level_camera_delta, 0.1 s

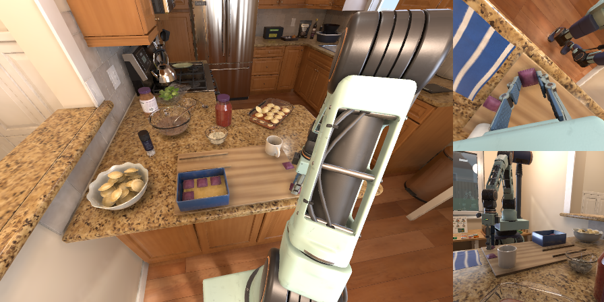R 296 604 430, 0 100 0, -43 0 -90, 42. Base. Camera 1552, 0 68 73, 100 0 0

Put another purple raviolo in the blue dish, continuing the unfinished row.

R497483500500499500498 B500500500
